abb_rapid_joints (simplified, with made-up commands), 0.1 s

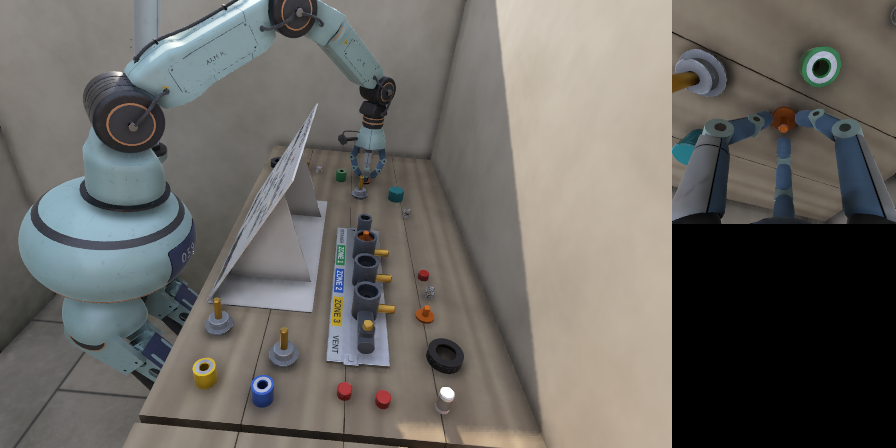R joints -38 46 75 -8 52 -43, 457 373 27, 0 0 -100, 9 100 0, 31, tips 0 -23 146, 21 12 146, -20 11 146. Torso joints 234. Base. Camera 370 -713 521, 1 85 -53, 100 4 8
MoveAbsJ [-37.6,46.5,74.9,-7.5,51.6,-43.0], v10, fine, tool0;
g_MoveTo 30.9;
Set_thumb [0.0,-23.3,146.4];
Set_index [20.6,11.7,146.4];
Set_middle [-20.3,11.3,146.2];
Set_torso [234.1];
Set_base [0.0,0.0,0.0];

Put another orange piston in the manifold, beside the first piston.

g_MoveTo 25.9;
Set_thumb [0.0,-18.3,146.4];
Set_index [16.6,9.7,146.4];
Set_middle [-16.3,9.3,146.2];
